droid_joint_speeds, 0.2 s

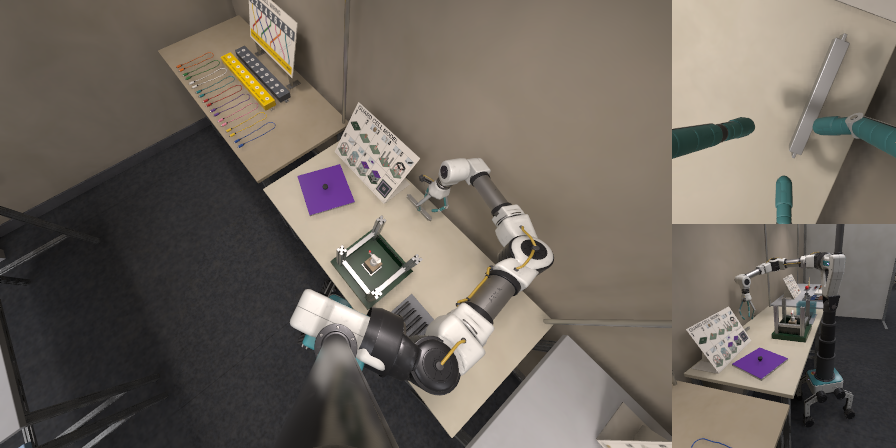R joints 87 32 -103 65 -87 76 -107, 637 -170 976, 0 -1 -100, 76 -65 1, 59, tips 0 -36 199, 31 18 199, -31 18 199. Torso joints 493. Base. Head 24 69. Camera 29 14 1992, 33 15 -93, 40 -92 -1

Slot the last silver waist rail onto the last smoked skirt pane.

[-0.31, -0.41, 0.06, -0.92, 0.10, -0.11, -0.89, 0.66, 0.000, 0.000, 0.000, 0.000, 0.000, 0.000, 0.000, 0.000, 0.000, 0.000, 0.000, 0.000, 0.00, 0.00, 0.00]
